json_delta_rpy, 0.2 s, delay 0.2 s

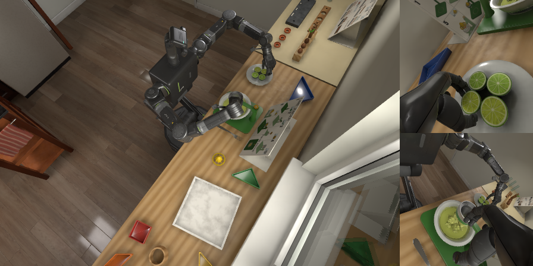R 462 -23 221, -1 1 -100, -46 89 1, 65, tips 15 6 125, 23 86 125, 6 86 125, -10 40 66, -22 39 59. L 437 465 36, 0 0 -100, -83 56 0, 44, tips 15 -16 124, 24 -76 125, 6 -75 125, -10 -40 66, -21 -40 60. Base. Camera 772 -598 1387, -29 27 -92, 80 59 -8

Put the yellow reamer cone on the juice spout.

{"right": {"position": {"x": 18.1, "y": -49.1, "z": -6.2}, "rotation": {"roll": 0.4, "pitch": -0.1, "yaw": -3.3}, "grip": 0.57, "thumb": {"thumb_x": 0.0, "thumb_y": 4.5, "thumb_z": 0.1}, "index": {"index_x": 0.0, "index_y": -2.4, "index_z": 0.2}, "middle": {"middle_x": 0.0, "middle_y": -2.2, "middle_z": 0.0}, "ring": {"ring_x": 0.0, "ring_y": 0.0, "ring_z": -3.2}, "little": {"little_x": 0.8, "little_y": 0.0, "little_z": -2.0}}, "left": {"grip": 0.43, "thumb": {"thumb_x": -0.1, "thumb_y": -4.0, "thumb_z": 0.1}, "index": {"index_x": 0.1, "index_y": 1.5, "index_z": 0.1}, "middle": {"middle_x": -1.0, "middle_y": -2.3, "middle_z": 0.1}}}
